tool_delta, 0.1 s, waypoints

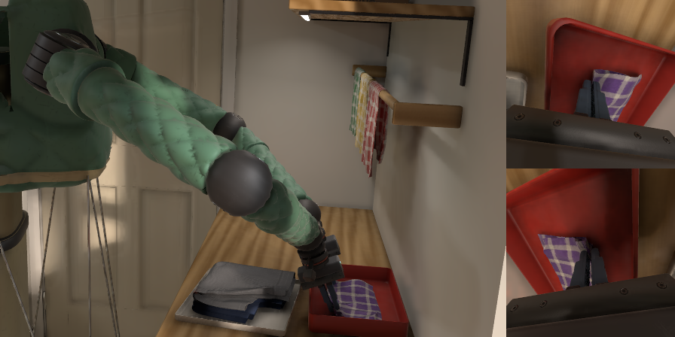R 240 699 1427, 40 92 -3, -91 40 8, 5. L 253 700 1585, 41 91 -4, 91 -41 -8, 2. Base. Camera 1529, 1 23 97, 100 -5 0

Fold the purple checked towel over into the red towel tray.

R501498494501500500516 L500502494500500500519 B500500500
